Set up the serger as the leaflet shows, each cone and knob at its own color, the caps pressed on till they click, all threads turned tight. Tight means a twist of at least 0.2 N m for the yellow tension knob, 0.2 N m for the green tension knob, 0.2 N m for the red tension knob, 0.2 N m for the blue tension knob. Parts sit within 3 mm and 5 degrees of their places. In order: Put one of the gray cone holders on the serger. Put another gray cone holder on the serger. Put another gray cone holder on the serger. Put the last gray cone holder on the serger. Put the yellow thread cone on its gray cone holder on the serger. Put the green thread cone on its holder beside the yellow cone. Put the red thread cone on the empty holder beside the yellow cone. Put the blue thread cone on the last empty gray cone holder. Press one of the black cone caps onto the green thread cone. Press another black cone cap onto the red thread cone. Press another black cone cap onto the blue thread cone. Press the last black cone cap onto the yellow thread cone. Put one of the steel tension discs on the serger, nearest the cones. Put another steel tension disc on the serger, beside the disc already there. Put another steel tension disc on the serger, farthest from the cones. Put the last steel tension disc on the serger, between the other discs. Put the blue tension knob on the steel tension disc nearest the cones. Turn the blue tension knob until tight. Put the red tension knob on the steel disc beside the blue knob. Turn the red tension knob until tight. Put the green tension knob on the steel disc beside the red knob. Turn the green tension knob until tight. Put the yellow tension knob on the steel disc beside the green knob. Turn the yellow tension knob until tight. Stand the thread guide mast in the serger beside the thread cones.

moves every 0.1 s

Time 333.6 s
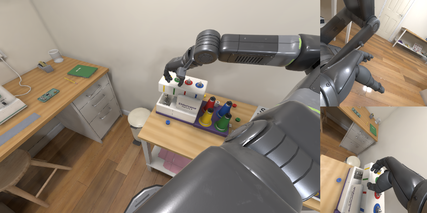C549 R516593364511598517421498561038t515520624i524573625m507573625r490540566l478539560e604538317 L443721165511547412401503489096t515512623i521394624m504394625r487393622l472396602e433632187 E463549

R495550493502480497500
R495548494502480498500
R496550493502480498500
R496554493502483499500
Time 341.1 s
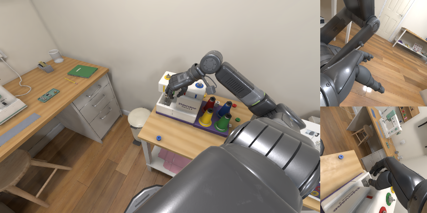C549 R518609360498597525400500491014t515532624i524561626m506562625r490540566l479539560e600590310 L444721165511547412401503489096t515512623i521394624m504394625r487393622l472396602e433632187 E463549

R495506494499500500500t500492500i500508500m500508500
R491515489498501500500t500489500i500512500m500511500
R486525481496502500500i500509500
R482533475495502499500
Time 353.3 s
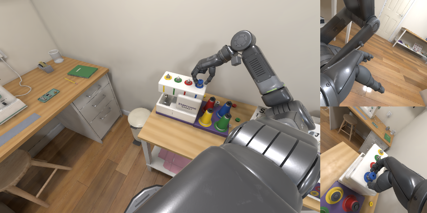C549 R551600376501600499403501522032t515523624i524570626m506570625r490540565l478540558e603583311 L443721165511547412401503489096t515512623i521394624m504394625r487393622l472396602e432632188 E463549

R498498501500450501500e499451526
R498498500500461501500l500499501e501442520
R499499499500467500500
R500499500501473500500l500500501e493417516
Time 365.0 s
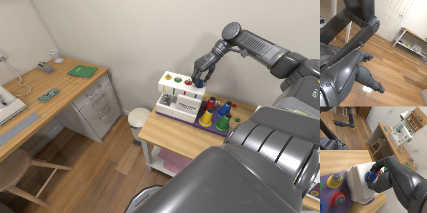C549 R551600376501600500411501455033t515523624i524570625m507571626r490540566l479539559e601551322 L443721164511547412401503489096t515512623i521394624m504394625r487393622l472396602e432632187 E463549

R497498501500444500500
R495500501499443501500m499499499
R496500501500443501500
R498499500500452501500
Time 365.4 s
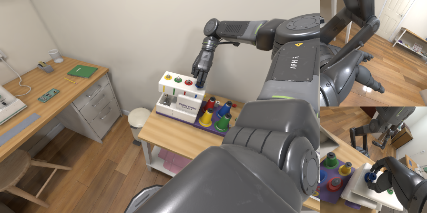C549 R551600377500600500466500406032t515523624i524570625m506570625r490540566l479539559e584534334 L444721164511547412401503489096t515512623i521394624m504394625r487393622l472396602e433632187 E463549

R498499500500473500500
hold
R499499500500499500500
hold
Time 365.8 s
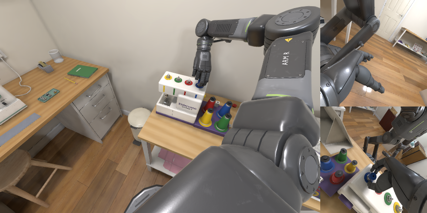C549 R551600377500600500490500401032t515523624i524570625m506570625r490540566l479539559e580532336 L444721164511547412401503489096t515512623i521394624m504394625r487393622l472396602e433632187 E463549

hold
R498499499500501500500t500501500i500498500m500499500
R498499499500502500500t500506500i500496500m500496500
R499499499500503500500t500509500i500496500
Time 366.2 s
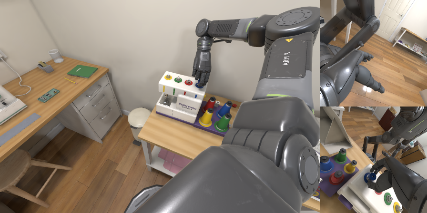C549 R551600376500600500488500401027t515526624i524568625m506568625r490540566l479539559e580532336 L444721164511547412401503489096t515512623i521394624m504394625r487393622l472396602e433632187 E463549

R499499500500503500500t500503500i500496500m500496500
R499499500500503500500t500498500i500496500m500496500
R499499500500507499500i500496500m500496500
R499499500500524499500t501507499i499497499m500497499
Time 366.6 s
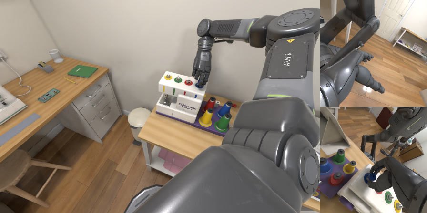C549 R551600376500600500481500402023t515526624i524564625m506565625r490540566l479539559e581533336 L444721164511547412401503489096t515512623i521394624m504394625r487393622l472396602e433632187 E463549

R499500500501543500500t502524493i498490497m500490496r500500497l500500498
R500500500501555500500t504538483i497483493m499483491
R501499500500558500500t505540480i497480492m499480490r500500497l501500497
R500499499500557500500i497478491m500479489r500500497
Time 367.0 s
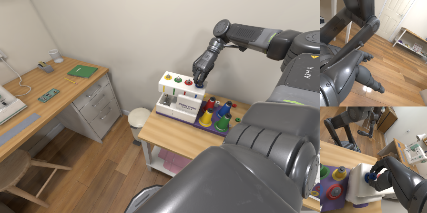C549 R551600376501600500421501439017t514532623i523563625m504565625r490540563l479539557e595540327 L444721164511547412401503489096t515512623i521394624m504394625r487393622l472396602e433632187 E463549

R497500500500555500500r500500497l501501497
R497500500500554500500t507537481r500500497e521592465
R498500500500557500500t508536483i496482493m496480491r500500497l500500498
R499500500500559500500t509533485i496486494m495482492l500500498
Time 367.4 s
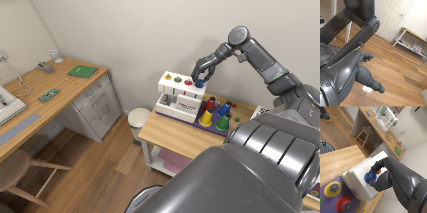C549 R550600376500600500400500509017t512531623i525561625m507565625r490540559l479540554e605572314 L443721165511547412401502489096t515512623i521394624m504394625r487393622l472396602e432632188 E463549

R499500501500559499500t509529488i497487495m496484493r500501497l500500498
R499500501500559499500t507527490i497487496m499485494l500501498e506526472
R499500501500558500500t505526490i497486495
R499500500500558500500t503526490m500487495r499501499l500501499
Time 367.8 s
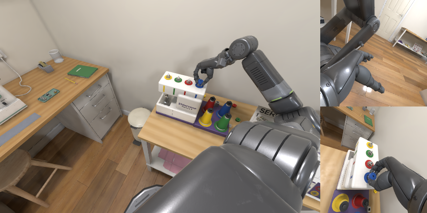C549 R551600376500600500436500577018t517531624i524563625m505564625r490541557l479541552e607584303 L443721165511547412401503489096t515512623i521394624m504394625r487393622l472396602e433632188 E463549

R499500500500558500500t502525490l500501499
R499500500500559499500t502526489i498484494m500486494r499501499
R499500500500559500500t502529488i498483494m501485493r500502499
R499500500500558500500t502531487i497482493m501484493e497461530
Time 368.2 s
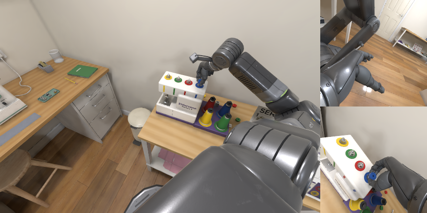C549 R550600376500600500510500600018t517531623i525563625m506564625r490543556l478541551e607581306 L444721165511547412401503489096t515512623i521394624m504394625r487393622l472396602e433632187 E463549

R498500500500556500500m500483492
R498500500500555500500t502530487
R499500500500554500500i497483494m499484493
R501499500500555500500e466405536
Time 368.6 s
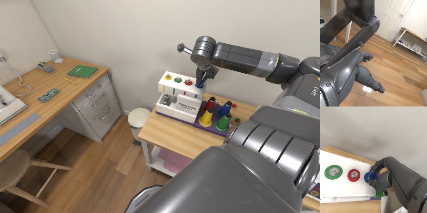C549 R550600376500600501574500568018t516531624i525563625m506564625r490543556l478541551e603554321 L443721164511547412401503489096t515512623i521394624m504394625r487393622l472396602e433632188 E463549

R501499500499557500500
R499500500499547500500
R499500500500526500500t501529489i496485495m499486494
Rt501528489i496486495m499487494
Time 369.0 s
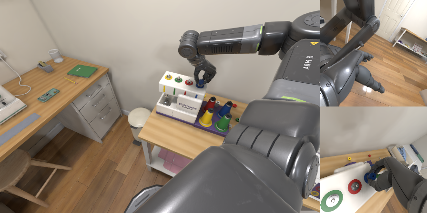C549 R551600376501600501597499523018t516530624i524563625m506564625r490543556l478541551e590532330 L444721164511547412401503489096t515512623i521394624m504394625r487393622l472396602e433632187 E463549

Rt502527490
R500500499499500501500t502526490i498487495m500488495
Rt501526490
Rt501520494i498490497m500491497
R499500499t500507498i499497499m500497499
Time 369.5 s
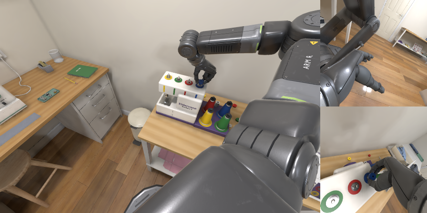C549 R551600376501600500598499522019t516529624i524563625m506563625r490543556l478541551e589532330 L444721164511547412401503489096t515512623i521394624m504394625r487393622l472396602e433632187 E463549

R499499499500498500500t500499500i499501500m499500500
R498500499500497500500t500499500i500501500m500501500
R498500499500493501500t500499500i499502500m500502500
R499500499499476501500t499499500i500502500m500503500
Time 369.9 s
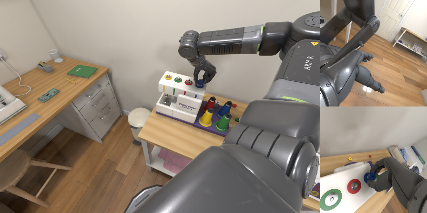C549 R550600376501600500596499529024t517527624i524565625m506565625r490543556l478541551e590532330 L444721164511547412401503489096t515512623i521394624m504394625r487393622l472396602e433632187 E463549

R499500499499457501500t499495500i500505500m500506500r500499501l500499501
R498500499500448501500t498495500i500505500m500504500r500499502l501497503
R497500499500448501500t499497500r500498506l500498505e536590466
R498500500500448500500t499500500i500501500r500499504
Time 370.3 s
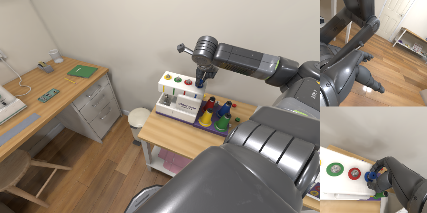C549 R549600376499600499557501582033t515522624i524570625m506570625r490541560l478539555e603557320 L443721164511547412401502489096t515512623i521394624m504394625r487393622l472396602e432632187 E463549

R502499501501446499500r500499507l500500502e517570457
R501499500501444499500r500499505l501501503
R501499500501443499500r500499503
R500499500501443500500r500500502l500500503
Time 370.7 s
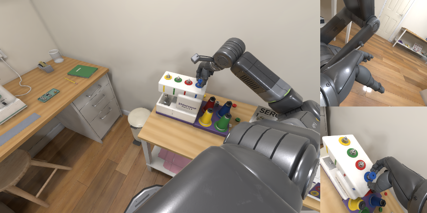C549 R551600376500600499485501599032t515523624i524570625m506570625r490540565l479540558e608580305 L443721165511547412401503489096t515512623i521394624m504394625r487393622l472396602e433632187 E463549

R500499501500442500500r500500501
R499499501500442500500
R499499502500441500500
R499499502501441500500
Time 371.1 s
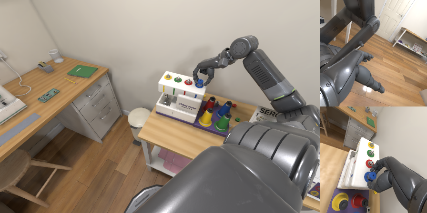C549 R551600376500600499420501560032t515523624i524570625m506570625r490540566l478539559e608582303 L443721165511547412401503489096t515512623i521394624m504394625r487393622l472396602e432632187 E463549

R499499501501441500500e497472524
R498499500500441500500
R498499501500441500500
R498499501500442500500
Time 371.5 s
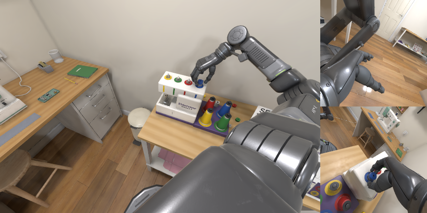C549 R551600376501600500401501485032t515523624i524570625m506570625r490540566l478539559e606568314 L443721164511547412401503489096t515512623i521394624m504394625r487393622l472396602e432632188 E463549

R499499501500442500500e477416537
R500498501500443500500
R497499501500442501500
R496499501500441501500m501500500
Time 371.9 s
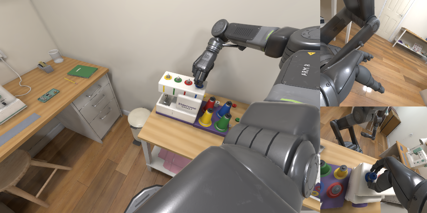C549 R551600377501600500440501420032t515523624i524570625m506570625r490540566l478539559e593539329 L443721164511547412401503489096t515512623i521394624m504394625r487393622l472396602e433632188 E463549

R496499500499442501500
R497499500499456500500
R498499500500476500500
hold
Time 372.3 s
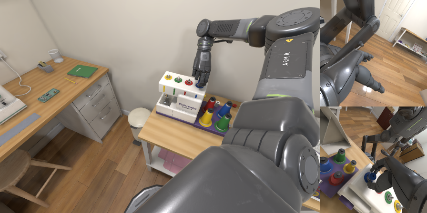C549 R551600376500600500486500401032t515523624i524570625m507570625r490540566l478539559e581533336 L444721164511547412401503489096t515512623i521394624m504394625r487393622l472396602e433632187 E463549

hold
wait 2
Rm500499500
R498499500500501500500t500505500i500495500m500495500
R498499500500502500500
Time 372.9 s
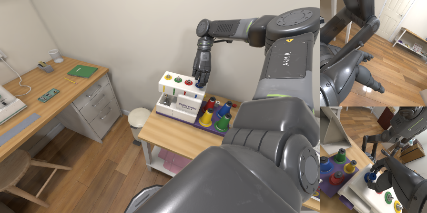C549 R551600376500600500486500401030t515524624i524569625m507569625r490540566l478539559e581533336 L444721164511547412401503489096t515512623i521394624m504394625r487393622l472396602e433632187 E463549

R499499500500503500500t500505500i500495500m500495500
R499499500500503500500t500504500i500495500m500499500
R499499500500503500500t499500500i500498500m500499500
R499499500500507500500t501516495i499493497m499491496r500500499l501500499e501497499
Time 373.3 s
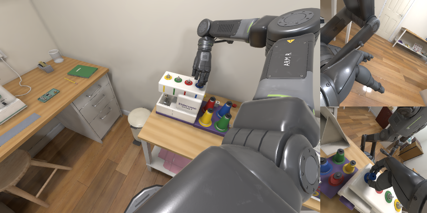C549 R551600376500600500482500402023t515528625i524564626m507566626r490540566l478539559e581533336 L443721164511547412401503489096t515512623i521394624m504394625r487393622l472396602e433632187 E463549

R499499500500524500500t503528489i498487495m499485493r500500497l501500497
R499499500500544499500t504530488i498486495m499484493
R499499499500556500500i497486495m499484493r500500497l501500497
R500499499500558500500r500500497l501501498e551545466
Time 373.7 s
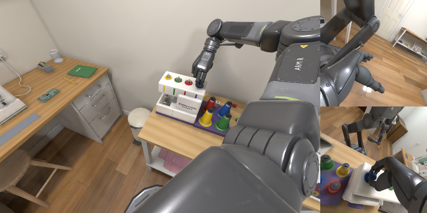C549 R551600376501600500438500422018t515531624i524563625m506565625r490540563l479539556e591536330 L444721164511547412401503489096t515512623i521394624m504394625r487393622l472396602e433632187 E463549

R499499499500557500500t505532486i497483494m499482492r500500497l500501498
R498499500500557500500r500500497l500500498e535592463
R497499500501557500500t506535483i497481493m500480491r500500497l500500498
R499499500501559500500t506538481i497481493m500480491l500501498e512570463
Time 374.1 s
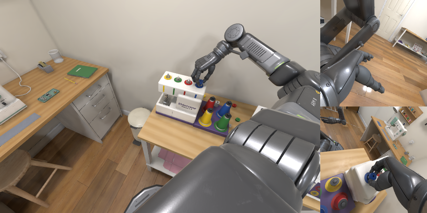C549 R550600376500600500401500487017t515531624i524563625m505564625r490540559l479540553e605567316 L443721164511547412401502489096t515512623i521394624m504394625r487393622l472396602e432632187 E463549

R499499500500560500500t505536483i497482493m500481491r500501498l500501498
R499499501500559500500t504534484i497483493m500482492r500501498
R499499501500560500500t503531486i496484494m500483492l500501499
R499499501500559500500t503529488i497486495m500485493r499501499
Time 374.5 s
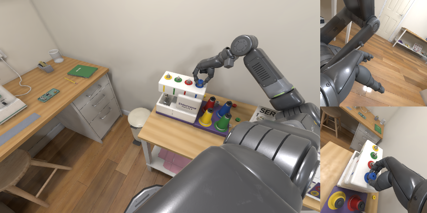C549 R551600376500600500422500562018t515531624i524563625m506564625r491541557l479541551e608583304 L443721165511547412401503489096t515512623i521394624m504394625r487393622l472396602e433632187 E463549

R499499501500559500500t503527489m500485494
R499499501500559500500t503526490i498486495m500486494r499501499
R499499500500559500500t502525490i497487495r500502499
R499499500500560500500t502524491i497488496m499486494e496467528
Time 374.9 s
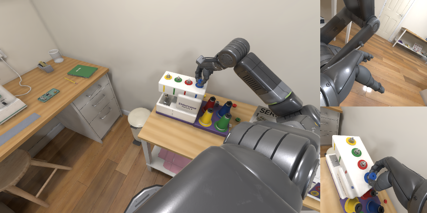C549 R550600376500600500489500599018t515531624i525563625m507565625r490542556l478542551e608581304 L443721165511547412401503489096t515512623i521394624m504394625r487393622l472396602e433632187 E463549

R498499500499559500500
R498499501499558500500t502526489i497486495m499485493
R499500500500557500500t503527489i497485495
R500499500500557499500t503529488i498484495m499483493e469405540
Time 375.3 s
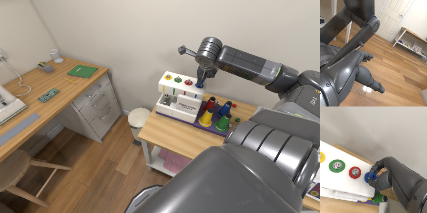C549 R550600376499600500562500579018t515531624i523564625m506565625r490543556l478542551e604558319 L443721164511547412401503489096t515512623i521394624m504394625r487393622l472396602e433632187 E463549

R501499500500557499500t504532486i498483494m499483492
R500499500500558500500t502532486m499484493
R499499500500543500500t502531487i497485494m499485493
R499499500500523501500t502529488i497486495m500486494
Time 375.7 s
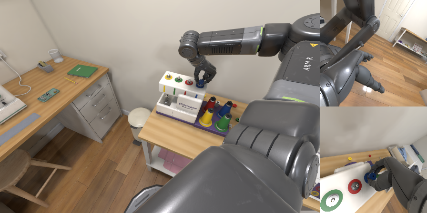C549 R551600376501600501598499519018t516530624i525562625m506564625r490543556l478542551e589532330 L444721164511547412401503489096t515512623i521394624m504394625r487393622l472396602e434632187 E463549

Rt502528489i497487495
Rt502527489m500487494
Rt502526490i497488496m499487495
R499499499499499500500t501518495i498492498m499492497e500496499
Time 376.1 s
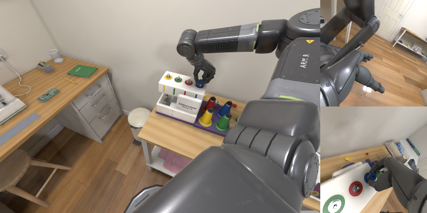C549 R550600376501600501599499513018t515530624i524562625m507564625r490543556l478542551e587531331 L444721164511547412401503489096t515512623i521394624m504394625r487393622l472396602e433632187 E463549

R499499499499498500500t500504499i500498499m500498499e499495499
R498499499499497501500t500499500i500501500m500501500e500494498
R498499499500497501500i500502500m501502500e501496498
R498499499500491501500t500499500i500502500m500502500e506498495
